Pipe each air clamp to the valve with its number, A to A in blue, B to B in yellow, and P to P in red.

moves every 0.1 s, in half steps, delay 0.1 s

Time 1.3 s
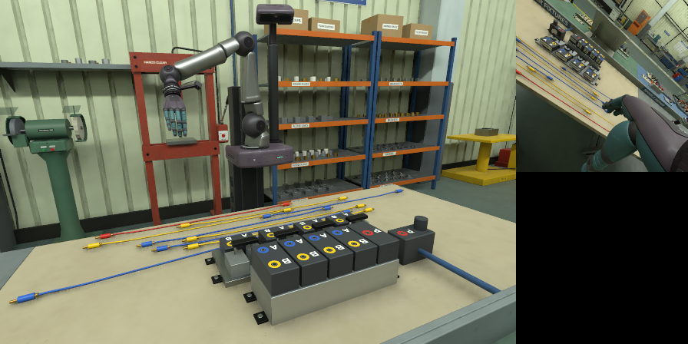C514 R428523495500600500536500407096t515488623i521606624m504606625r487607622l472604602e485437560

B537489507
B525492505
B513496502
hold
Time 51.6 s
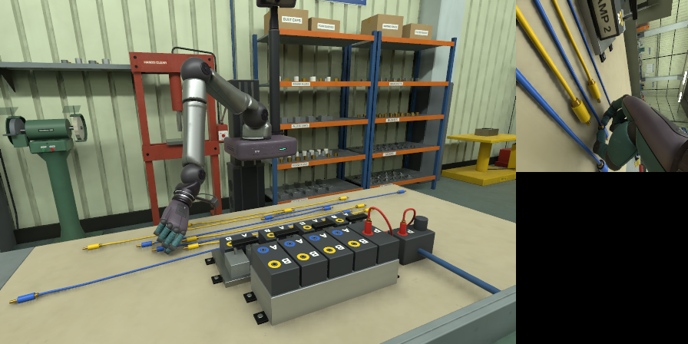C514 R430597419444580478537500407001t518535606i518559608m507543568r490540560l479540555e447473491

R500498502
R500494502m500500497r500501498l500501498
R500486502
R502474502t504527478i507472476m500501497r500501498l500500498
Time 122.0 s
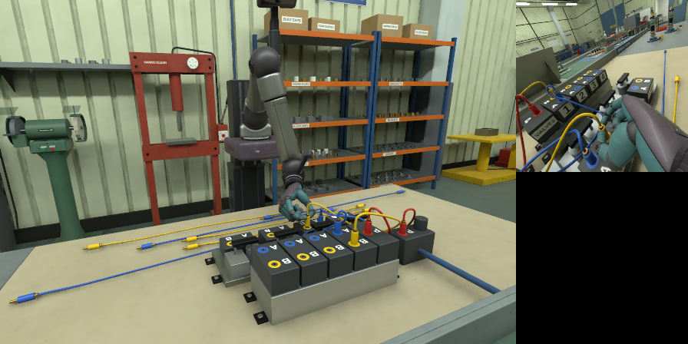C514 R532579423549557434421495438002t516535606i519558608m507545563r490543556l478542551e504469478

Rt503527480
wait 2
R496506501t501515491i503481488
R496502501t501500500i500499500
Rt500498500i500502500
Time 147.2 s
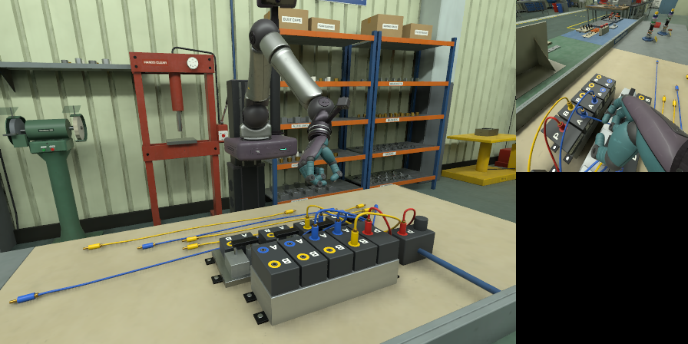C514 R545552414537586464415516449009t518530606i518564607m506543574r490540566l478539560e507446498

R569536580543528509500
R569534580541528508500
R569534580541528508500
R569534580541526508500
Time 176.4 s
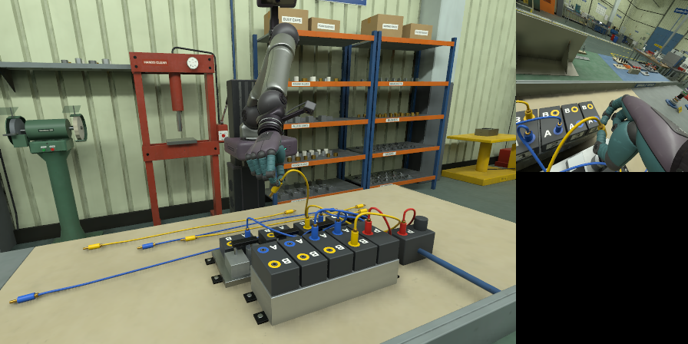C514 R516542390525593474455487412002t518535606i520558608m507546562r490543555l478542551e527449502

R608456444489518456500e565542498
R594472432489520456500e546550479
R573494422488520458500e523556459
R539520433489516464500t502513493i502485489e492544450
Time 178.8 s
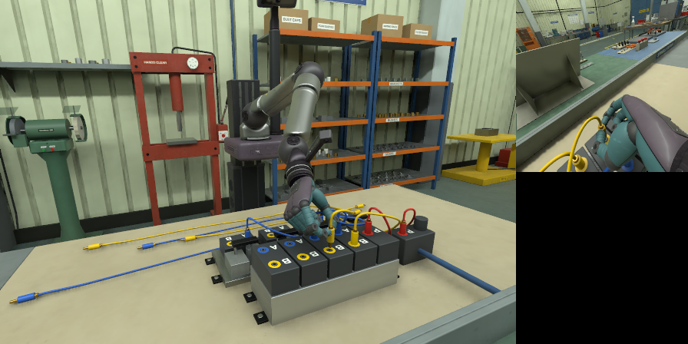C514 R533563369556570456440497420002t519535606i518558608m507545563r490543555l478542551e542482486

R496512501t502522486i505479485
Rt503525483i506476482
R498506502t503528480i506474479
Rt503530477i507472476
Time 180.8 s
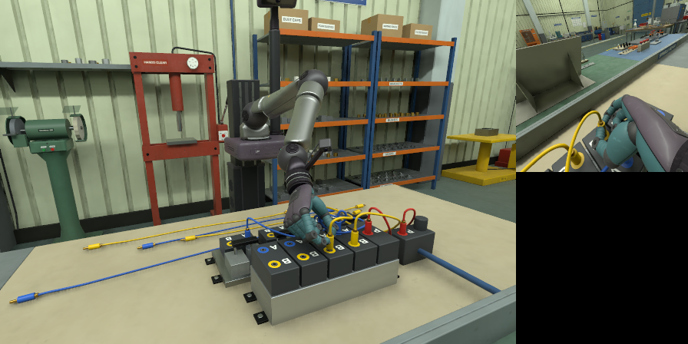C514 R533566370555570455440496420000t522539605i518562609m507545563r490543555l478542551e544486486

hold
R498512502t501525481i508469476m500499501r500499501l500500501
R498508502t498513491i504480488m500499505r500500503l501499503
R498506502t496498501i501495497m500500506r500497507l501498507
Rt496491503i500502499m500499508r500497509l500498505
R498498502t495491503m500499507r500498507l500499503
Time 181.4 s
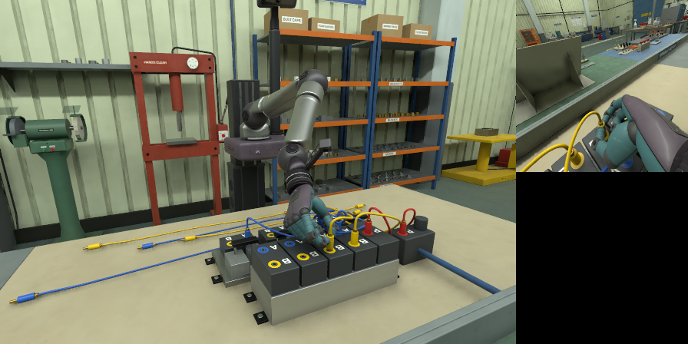C514 R533567370555570455440496420001t520536606i518560607m507545568r490541561l479540555e544486486

R498488500498500500500i499505501m500500502l500500502
R496476499491500507500t497496499i499502500m500500502
R496472499484498512500t498499498
R498476500484498512500i500499500l501500501
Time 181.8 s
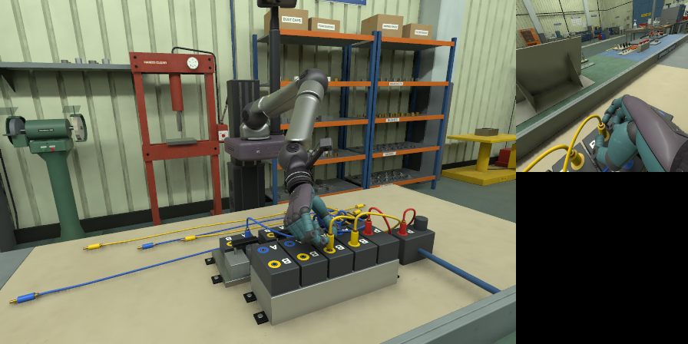C514 R533565369554571454440494420012t516528607i518564608m507544573r490540566l478539558e547487488

Rt500501499
Rt501502500
Rl500500501
Rt501502500
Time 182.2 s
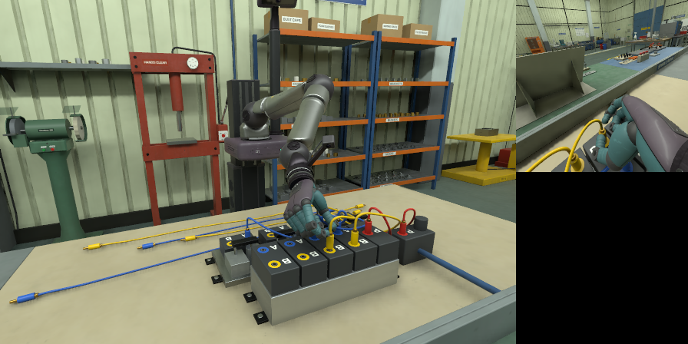C514 R533562369551570450441486420010t516529606i518564608m507543574r490540566l479539559e550490489

Rt501501500
Rt501504500i501495500
Rt501504500
Rt500504500i500495500
Rt500503500i500497500
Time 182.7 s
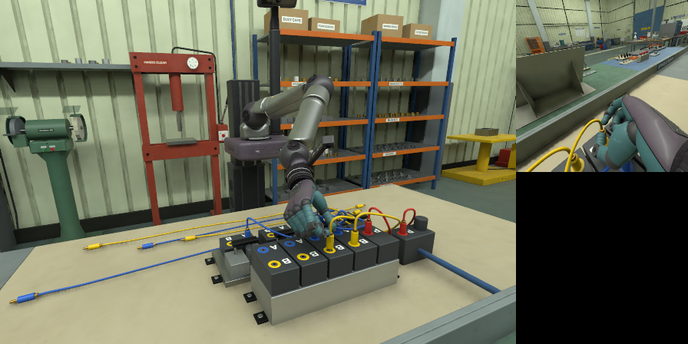C514 R533562369551570450441487420004t518533606i518559608m507543574r490540566l479539560e550490489

hold
Rt500498500
Rt501505497i502493496m500500499r500500499l500500499
Rt501510494i502489493m500500497r500500497l501500497
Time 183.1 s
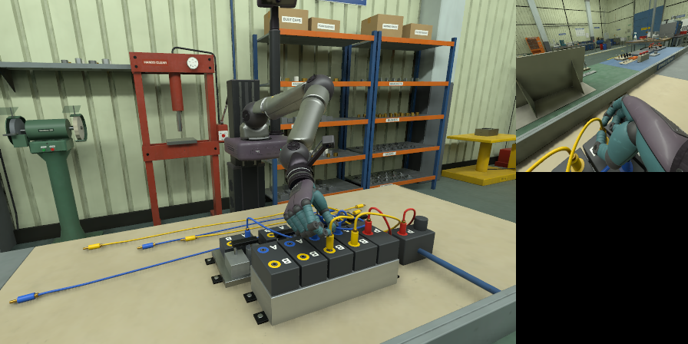C514 R533562369551570450441487420002t518534606i518557608m507543574r490540566l479539560e550490489

Rt501510495i502490495
Rt501508496i502491496m500500497r500500497l501501497
R498500502i502492496m500500497r500500497l501500498
R498504502t500507496i500493496m500500497l500500498
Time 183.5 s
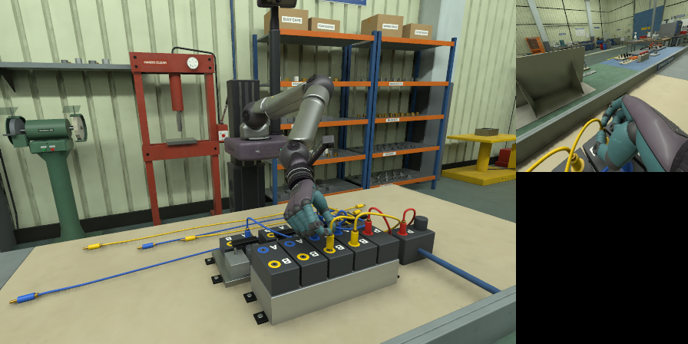C514 R533562369551570450441487420001t518534606i520556608m507544570r490540563l479540556e550490489

R498510502t500507497i500494497m500500497r500500497l500500498
R498518502t500506497m500500497l500500498
R500526502m500500497r500501497l500501498
R500530502t500507497m500500497l500501498
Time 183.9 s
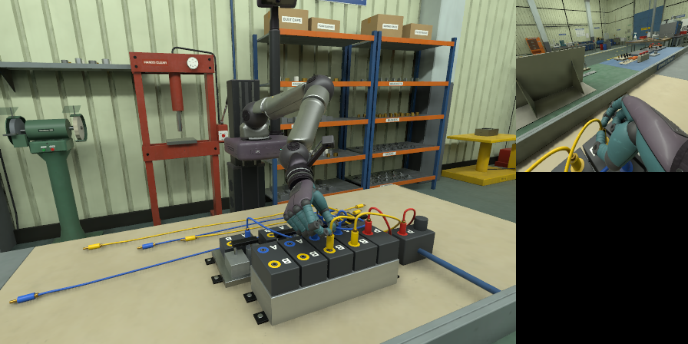C514 R533563369552570450441486420001t519534607i519556607m507544566r490540559l479540553e550491489

R499536504i501493497r500501498l500501498
R499542504t500509495i501492497m500501498r500501498
R499542504t500513493i501490497l500501499
Rt499514492i501489496r499501499
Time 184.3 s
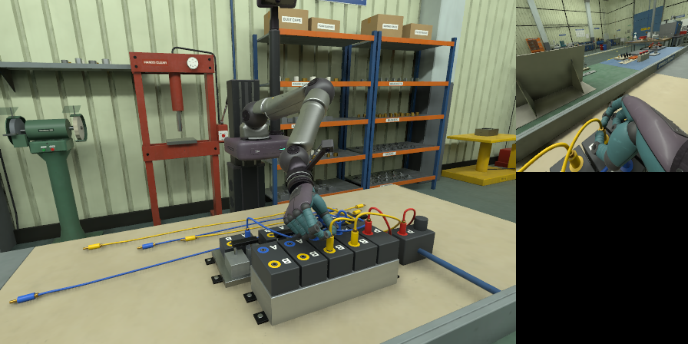C514 R533565369552569450441486421002t520533607i520555605m507544563r490541557l478541551e551493489

Rt499516491i501487495r499502499
Rt500517491
Ri501486495
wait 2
R500520502t499512493i500491497m500500502r500499502l500499501
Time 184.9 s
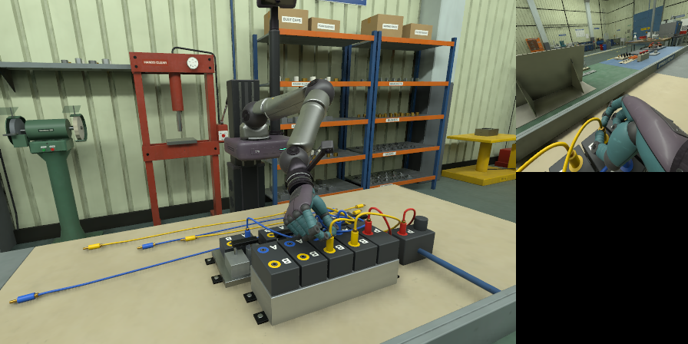C514 R533565369552569450441486421002t520533607i520555605m507545563r490543556l478542551e551493489

R500508502t498503498i499501501m500499507r500499503l501499503
R498502502t498497500i498508503m500498508r500498508l501498507
R498496502t498495500i498509503m500500505r500499505l501498506
R498492502t498494501i498510504m499500502
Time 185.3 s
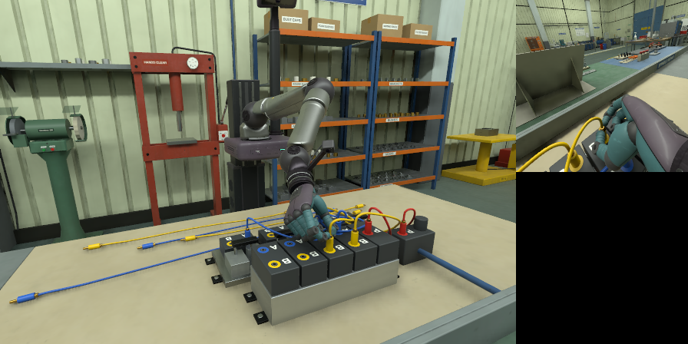C514 R533565369551570450441487420006t518531606i518560606m507543570r490541563l479540557e550492489

R496486501t499496500m499500502r500500502l500499502
R491466507i500501500m500500504l500500502
R486442512r500500502
R482414525502504498500t500501500r500500502
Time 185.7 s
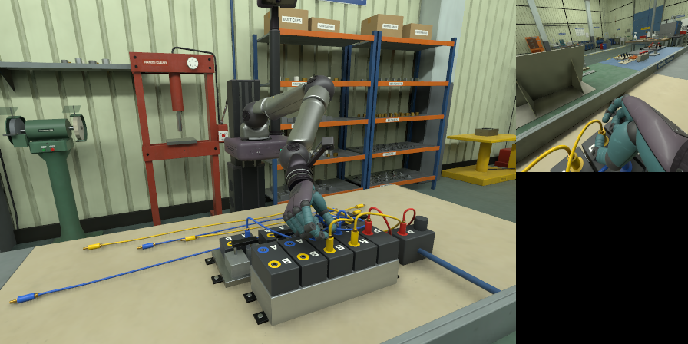C514 R532561370551570450441487420012t517527606i517566608m506543574r490541565l478539559e550488490

R482402540508510499500i500499500
R492416553517518497500t500502500r500499501
R502440563525524498500
R514466563527526498500
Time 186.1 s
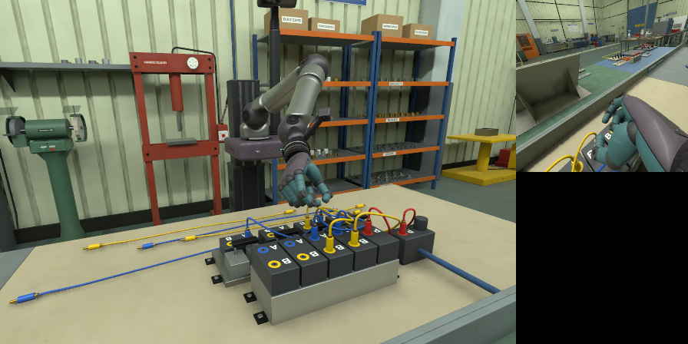C514 R530547377548573452434494425010t517529607i517565608m507543574r490540566l478539560e543467496

R521478560525526498500
R527486559525524498500
R533496564527526498500e406448504
R538508571531530497500e447472504
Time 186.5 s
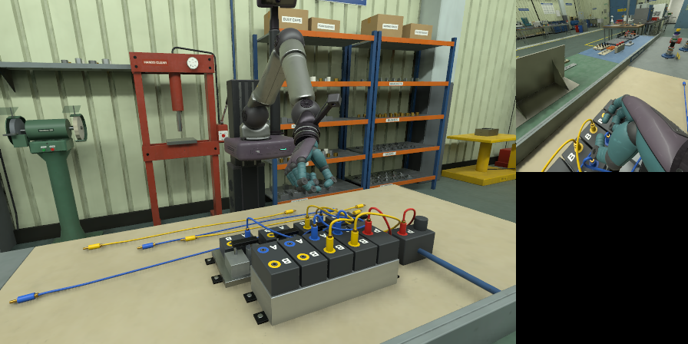C514 R534545387542579455423505436010t517529606i517565608m507543574r490540566l478539560e522450498

R543520576535532497500e477488503
R545528578537534496500
R543528578537534496500
R543528578537536496500
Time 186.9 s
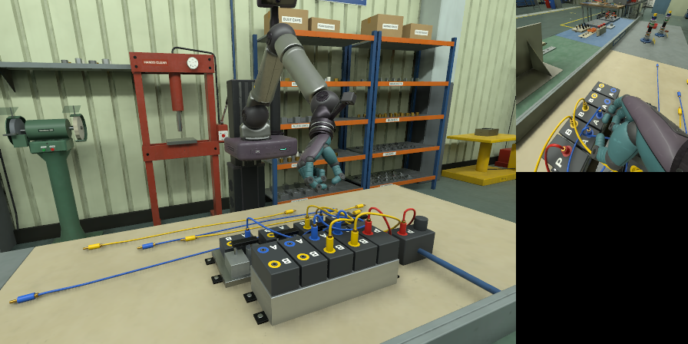C514 R541549400536586464413517454010t517529606i517565608m507543574r490540566l478539560e519448499

R543528576537536498500
R543528574535536497500
R541528573535534495500
R541528573535534495500e506524477
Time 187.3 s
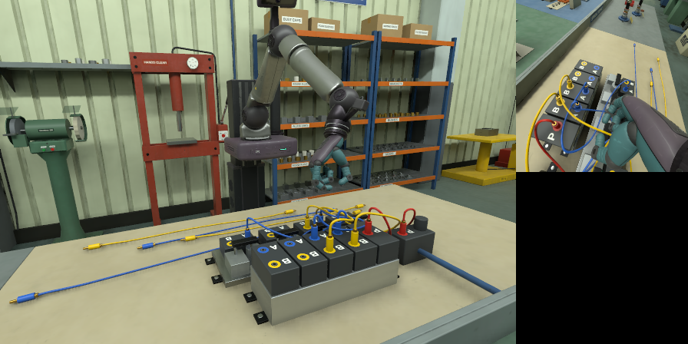C514 R548554412531592475406526478010t517529606i517565608m507543574r490540566l478539560e521450497

R541526573535534495500e495530467
R541526573535536497500e486536459
R539526573535536497500e481540454
R541526573535536495500e477546450
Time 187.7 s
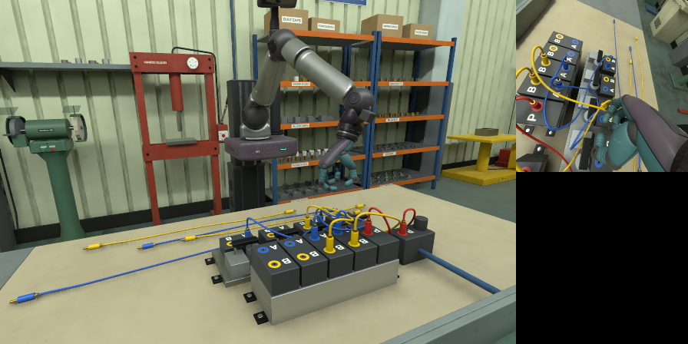C514 R555558425529595488405529503010t517529606i517565608m507543574r490540566l478539560e520455492

R539526573535536495500e476550450
R539526571535534495500e476554450
R539526573535534495500e477558450
R539524571535534495500e475562452
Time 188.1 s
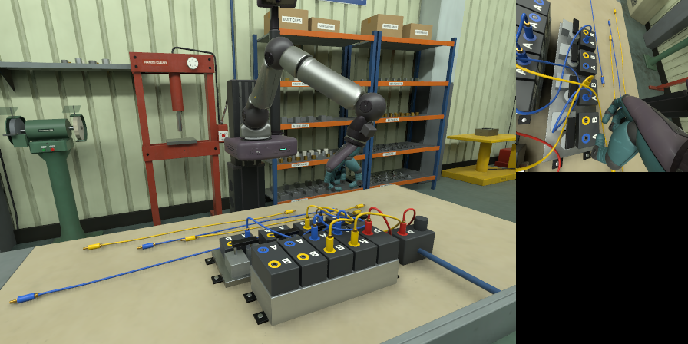C514 R562563438530595501408528528010t517529606i517565608m507543574r490540566l478539560e516463484

R539526571535536495500e475568452
R539526571535536495500e473572453
R541526571535536495500e473576455
R539526573535534495500e470580457
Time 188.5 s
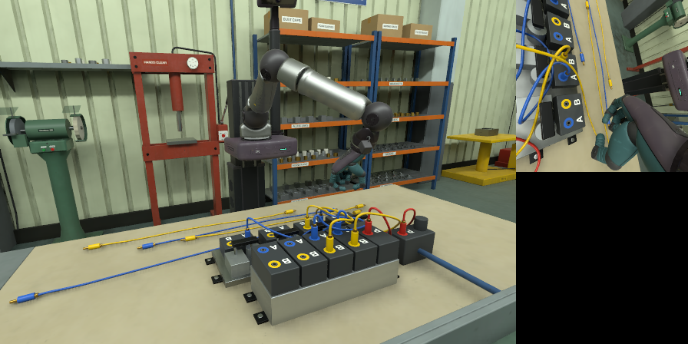C514 R569567450534593514418522552010t517529606i517565608m507543574r490540566l478539560e511474476

R539528573535534495500e470586459
R538530571535534495500e467592463
R538534569535536495500e469600465
R538538567535536495500e464608470
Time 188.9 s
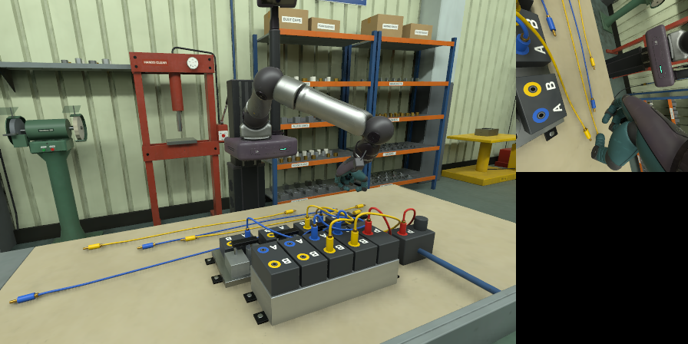C514 R577572462540588525430511571010t517529606i517565608m507543574r490540566l478539560e506489470

R535552562529532496500e470612475
R531568558525524498500e478608484
R522570542514516498500e491588491
R510564524e501560496
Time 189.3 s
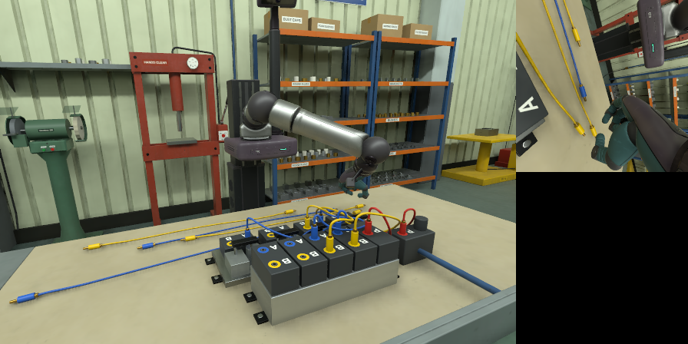C514 R582582472545584531443500582010t517529606i517565608m507543574r490540566l478539560e502506467

R502542510
hold
hold
hold
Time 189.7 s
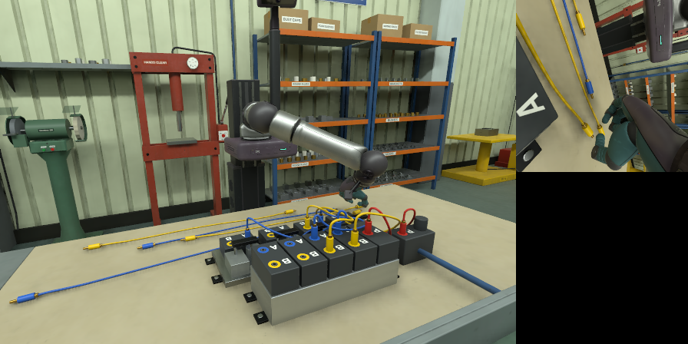C514 R583588473546583531444500583010t517529606i517565608m507543574r490540566l478539560e502510466

hold
R500514500502500498500
R500528498
R500540498
R500542500500502500500
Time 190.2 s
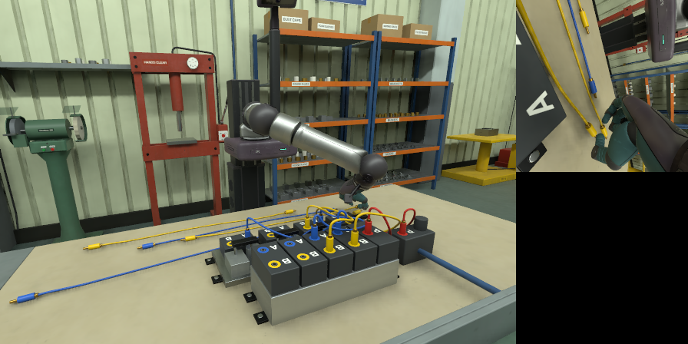C514 R583592473546583532444499583010t517529606i517565608m507543574r490540566l478539560e503513466

R500536502
R500528502
hold
hold
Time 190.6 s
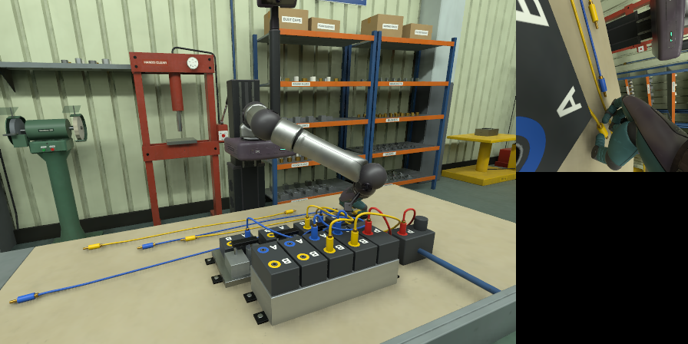C514 R584597473546583532444499583010t517529606i517565608m507543574r490540566l478539560e504516467

hold
Rt501504500i501495500
hold
hold
Rt500502500i500495500
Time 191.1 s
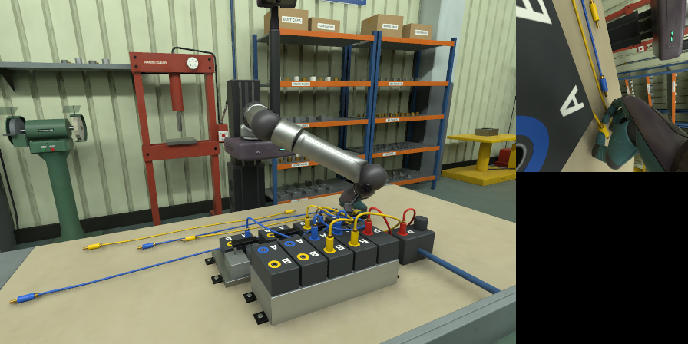C514 R584597473546583532444499583005t517533606i518561607m507543574r490540566l478539560e504516467

hold
Rt500502500i500498500
Rt501509495i502490495m500500498r500500499l501500499
Rt503521486i504480486m500500497r500500497l501500497
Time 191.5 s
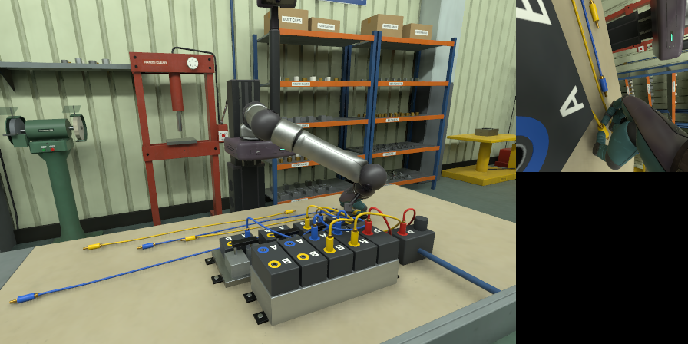C514 R584597473546583531445499583002t517534606i518559607m507543574r490540566l478539560e504516467

Rt505528479i507474478m500500497
Rm500500497r500500497l501500497
Rt505529477i507472477m500500497r500500497l501500497
Rm500500497
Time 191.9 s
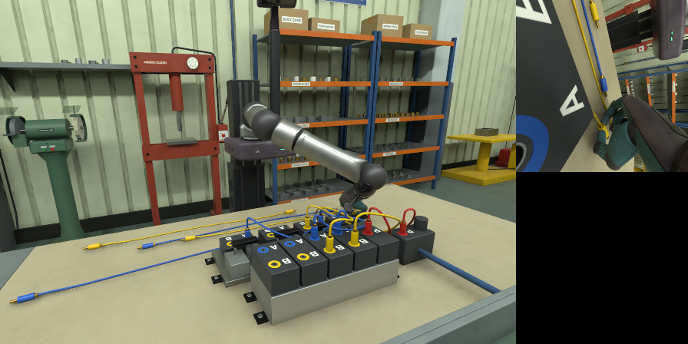C514 R584597473546583531445499583001t518536606i518559607m507544570r490540563l479539556e504516467

Rm500500497r500500497l500500498
R498496502i507471476m500500497r500501497l500500498
R498490502
R498480502m500500497r500501498l500501498
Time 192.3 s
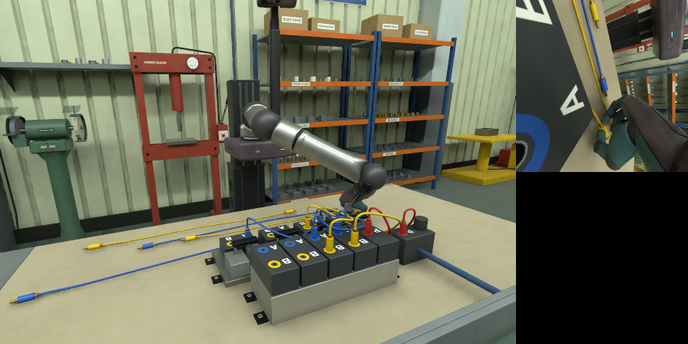C514 R584597473546583531444500583000t518536606i518560608m507544567r490540559l479539553e504516467

R496468499t503525480i506473479m500500497r500501498l500501498
R494454497t502522484i505476483r500501497l500501498
R491442493498498500500t501518488i504479487m500500497l500501498
R488434488490492500500t500514491i503483490m500501498
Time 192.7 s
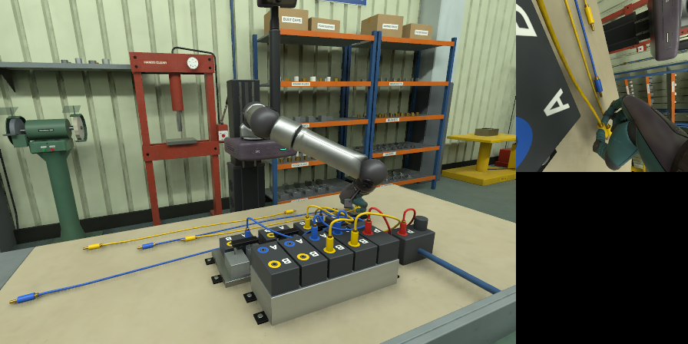C514 R583591472546583531445500583000t519536607i519559608m507544563r490541556l478541551e502512466

R484434483479484503500t500513491i503484490r499501499l500501499
R482440483473476504500
R482448483469474505500
R484454485467472505500
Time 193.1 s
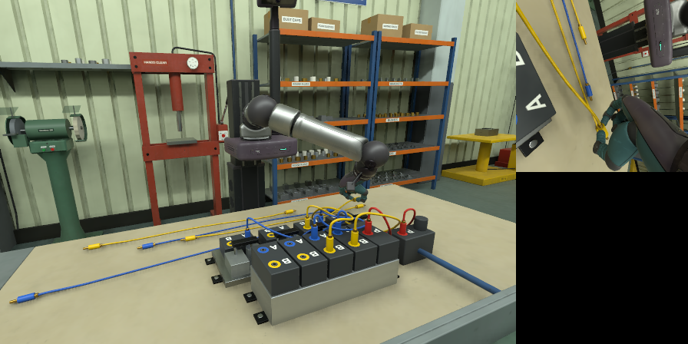C514 R581581469543587526437508577002t518535606i519558608m507544562r490542555l478542550e502501467

R484456483467472505500
R484456483467472503500
R482456483467474503500
R481454481471478504500
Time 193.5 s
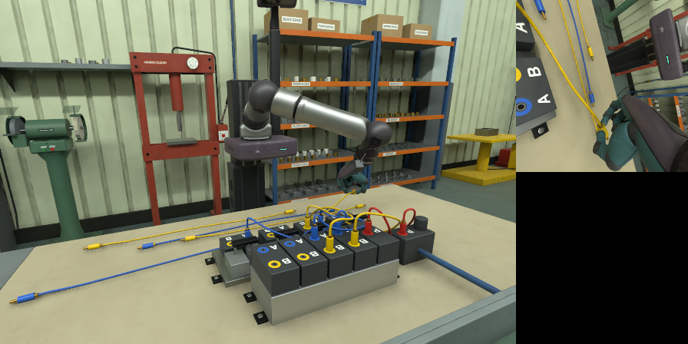C514 R578574466537592515425520563002t518535606i519558608m507545562r490542555l478542550e503490469

R481456481477482503500
R484468485
hold
hold
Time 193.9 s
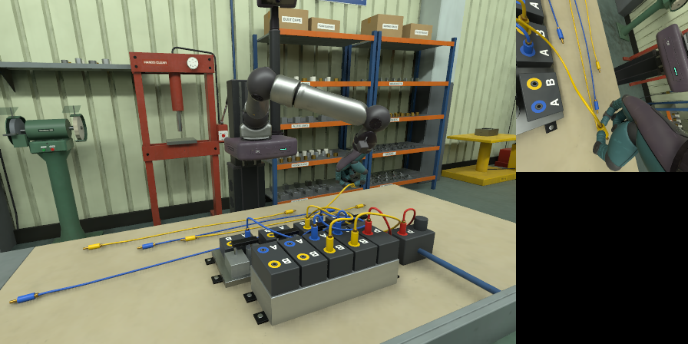C514 R576568463535593507419526553002t518535606i519558608m507545562r490542555l478542550e502484471

hold
hold
R498494500
R496472497498498500500
R493444495496496499500
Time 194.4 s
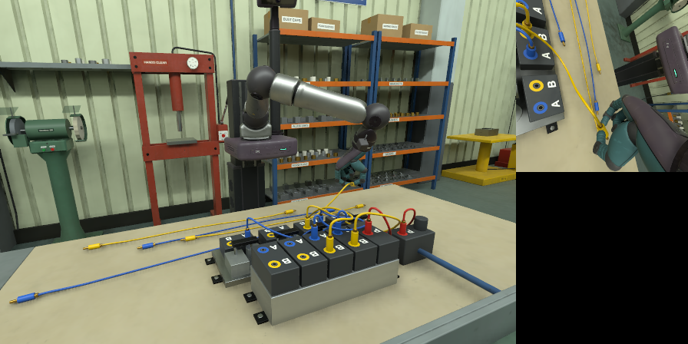C514 R575567462535593507419526553002t518535606i519558608m507545562r490542555l478542550e502483471

R487412492488490500500
R483388489482484499500
R482372487478480499500
R482364487476478498500
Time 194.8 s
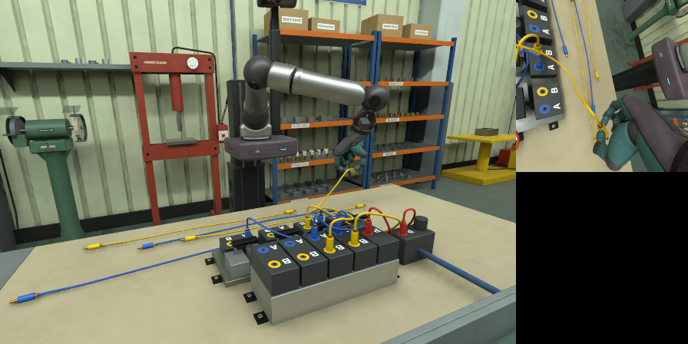C514 R573550460535594502416531544002t518535606i519558608m507545562r490542555l478542550e499473475

R482362485474476500500
R482362485474476500500
R482362483474476500500
R483364479474476498500m500501501r500501501l500500501
